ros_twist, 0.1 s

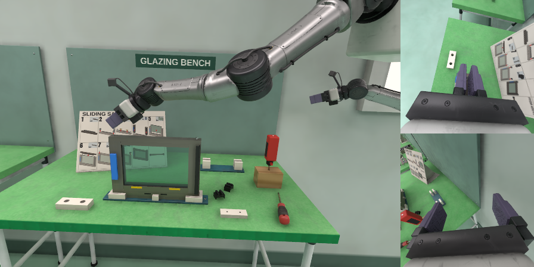R 329 -116 366, 85 40 -34, 42 -91 0, 94. L 442 820 292, 40 68 -61, 86 -50 0, 8. Base. Camera -320 907 455, 84 -48 -26, -49 -87 4

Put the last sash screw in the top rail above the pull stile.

right_twist: {linear: {x: 0.000, y: 0.000, z: 0.000}, angular: {x: 0.00, y: 0.00, z: 0.00}}
right_gripper: {position: 0.094}
left_twist: {linear: {x: -0.001, y: -0.001, z: -0.006}, angular: {x: -0.04, y: -0.01, z: -0.04}}
left_gripper: {position: 0.000}
cmd_vel: {linear: {x: 0.000, y: 0.000}, angular: {z: 0.00}}
